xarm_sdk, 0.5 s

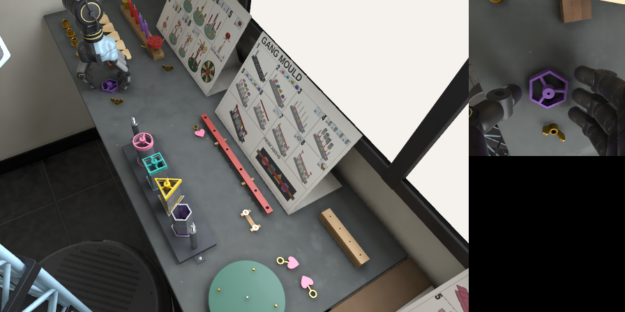R 616 53 31, 1 -1 -100, 52 -85 2, 63, tips 0 -44 176, 30 42 178, 0 43 177, -30 42 178. Camera -172 -514 905, 57 9 -82, 23 -97 6
arm.set_servo_cartesian([615.8, 52.6, 31.0, 179.1, -0.2, 31.3])
arm.set_gripper_position(354)
arm.move_thumb(0.0, -44.1, 175.6)
arm.move_index(30.3, 41.6, 177.7)
arm.move_middle(0.0, 42.6, 177.5)
arm.move_ring(-30.3, 41.7, 177.6)

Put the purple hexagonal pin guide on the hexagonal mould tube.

arm.set_servo_cartesian([615.9, 51.7, 23.0, 179.1, -0.3, 31.3])
arm.set_gripper_position(355)
arm.move_thumb(0.0, -44.8, 175.7)
arm.move_index(30.3, 41.9, 177.7)
arm.move_middle(0.0, 42.7, 177.4)
arm.move_ring(-30.3, 42.0, 177.6)
